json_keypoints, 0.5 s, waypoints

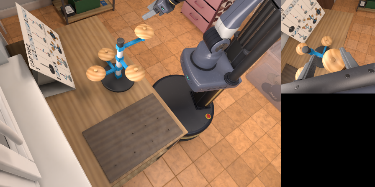R 446 -51 418, 51 -33 -79, -54 -84 0, 60. Base. Camera 707 644 1005, -21 -45 -87, -97 20 13
{"arm": {"points": [384.2, -11.8, 513.5, 467.2, -17.4, 418.2, 423.9, -84.9, 418.2]}, "base": [0.0, 0.0, 0.000]}

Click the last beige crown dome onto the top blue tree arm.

{"arm": {"points": [384.8, -12.2, 514.7, 467.8, -17.7, 419.3, 424.4, -85.3, 419.3]}}
